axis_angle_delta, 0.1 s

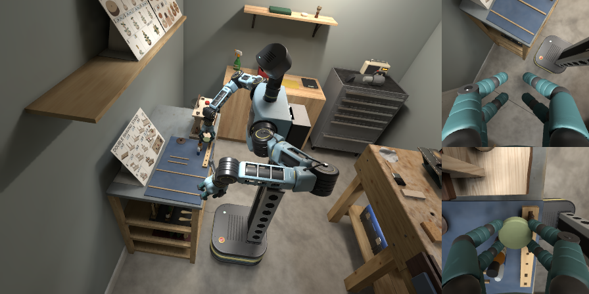R 355 -274 74, 1 0 -100, -100 3 -1, 34, tips 20 -25 130, 19 26 131, -19 26 131, -19 -26 131. L 263 419 399, 24 -26 -93, -87 -48 -9, 21, tips 19 18 131, 19 -19 131, -19 -19 131, -19 18 131. Base. Camera 240 979 1155, 0 -74 -67, -99 -10 11

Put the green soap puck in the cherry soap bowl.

right position: -4.2 0.6 2.7; rotation: 0.28 0.96 -0.03 0.4; gripper: 1.9; thumb: -0.1 1.8 -0.6; index: 0.0 -2.9 -1.2; middle: 0.0 -3.0 -1.2; ring: 0.0 2.9 -1.2
left position: 0.0 0.0 0.0; rotation: -0.46 0.85 0.25 0.1; gripper: 2.1; thumb: 0.0 0.0 0.0; index: 0.0 0.0 0.0; middle: 0.0 0.0 0.0; ring: 0.0 0.0 0.0
